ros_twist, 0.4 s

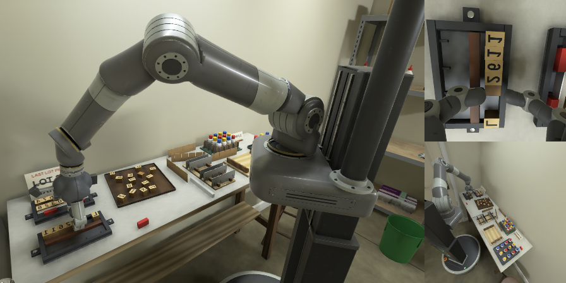R 687 172 32, 11 4 -99, 77 -64 6, 25, tips 0 -25 158, 30 124 157, 0 22 160, -30 125 157. Base. Camera 186 667 571, 15 -91 -39, -98 -18 6

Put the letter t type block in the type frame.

twist: {linear: {x: -0.024, y: -0.065, z: 0.044}, angular: {x: -0.01, y: 0.01, z: 0.36}}
gripper: {position: 0.025}
thumb: {thumb_x: 0.000, thumb_y: 0.000, thumb_z: 0.000}
index: {index_x: 0.000, index_y: 0.000, index_z: 0.000}
middle: {middle_x: 0.000, middle_y: 0.000, middle_z: 0.000}
ring: {ring_x: 0.000, ring_y: 0.000, ring_z: 0.000}
cmd_vel: {linear: {x: 0.000, y: 0.000}, angular: {z: 0.000}}
